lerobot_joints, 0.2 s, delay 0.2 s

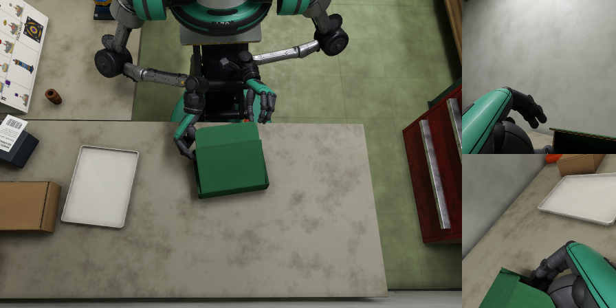R joints 21 35 -51 131 -21 -92 153, 471 -106 95, 76 40 -51, 31 -92 -26, 0, tips 16 37 124, 25 51 126, 6 51 125, -10 43 56, -22 42 51. L joints 12 40 -70 133 -82 -89 122, 382 91 152, 92 -15 -35, -37 -59 -72, 31, tips 15 -23 124, 24 -69 125, 6 -70 125, -10 -40 66, -22 -39 60. Torso joints 235. Base. Camera 831 -54 1111, -33 5 -94, 8 100 3
{"right_j1.pos": 21.4, "right_j2.pos": 34.6, "right_j3.pos": -50.9, "right_j4.pos": 130.6, "right_j5.pos": -20.8, "right_j6.pos": -92.1, "right_j7.pos": 152.6, "right_grip.pos": 0, "right_thumb_x.pos": 16.2, "right_thumb_y.pos": 37.1, "right_thumb_z.pos": 124.1, "right_index_x.pos": 24.9, "right_index_y.pos": 51.3, "right_index_z.pos": 125.7, "right_middle_x.pos": 5.7, "right_middle_y.pos": 51.4, "right_middle_z.pos": 124.7, "right_ring_x.pos": -9.9, "right_ring_y.pos": 43.3, "right_ring_z.pos": 55.6, "right_little_x.pos": -22.0, "right_little_y.pos": 41.9, "right_little_z.pos": 50.5, "left_j1.pos": 11.5, "left_j2.pos": 40.3, "left_j3.pos": -70.3, "left_j4.pos": 133.3, "left_j5.pos": -82.4, "left_j6.pos": -89.0, "left_j7.pos": 121.9, "left_grip.pos": 33, "left_thumb_x.pos": 15.3, "left_thumb_y.pos": -23.4, "left_thumb_z.pos": 124.1, "left_index_x.pos": 23.6, "left_index_y.pos": -69.4, "left_index_z.pos": 124.8, "left_middle_x.pos": 6.2, "left_middle_y.pos": -70.2, "left_middle_z.pos": 125.1, "left_ring_x.pos": -9.9, "left_ring_y.pos": -40.1, "left_ring_z.pos": 65.8, "left_little_x.pos": -21.5, "left_little_y.pos": -39.0, "left_little_z.pos": 59.7, "t1.pos": 235.3, "forward.pos": 0.0, "left.pos": 0.0, "turn_left.pos": 0.0}

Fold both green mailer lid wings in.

{"right_j1.pos": 21.5, "right_j2.pos": 34.5, "right_j3.pos": -50.9, "right_j4.pos": 130.5, "right_j5.pos": -20.5, "right_j6.pos": -92.1, "right_j7.pos": 152.5, "right_grip.pos": 1, "right_thumb_x.pos": 14.9, "right_thumb_y.pos": 54.1, "right_thumb_z.pos": 118.1, "right_index_x.pos": 21.0, "right_index_y.pos": 39.3, "right_index_z.pos": 120.7, "right_middle_x.pos": 5.6, "right_middle_y.pos": 47.1, "right_middle_z.pos": 123.2, "right_ring_x.pos": -10.0, "right_ring_y.pos": 43.6, "right_ring_z.pos": 55.5, "right_little_x.pos": -21.6, "right_little_y.pos": 41.9, "right_little_z.pos": 50.5, "left_j1.pos": 13.8, "left_j2.pos": 43.1, "left_j3.pos": -74.2, "left_j4.pos": 131.9, "left_j5.pos": -91.9, "left_j6.pos": -84.1, "left_j7.pos": 114.1, "left_grip.pos": 33, "left_thumb_x.pos": 15.4, "left_thumb_y.pos": -23.3, "left_thumb_z.pos": 124.2, "left_index_x.pos": 23.6, "left_index_y.pos": -69.5, "left_index_z.pos": 124.8, "left_middle_x.pos": 6.2, "left_middle_y.pos": -70.1, "left_middle_z.pos": 125.0, "left_ring_x.pos": -9.9, "left_ring_y.pos": -39.7, "left_ring_z.pos": 65.2, "left_little_x.pos": -21.3, "left_little_y.pos": -39.1, "left_little_z.pos": 59.5, "t1.pos": 235.3, "forward.pos": 0.0, "left.pos": 0.0, "turn_left.pos": 0.0}
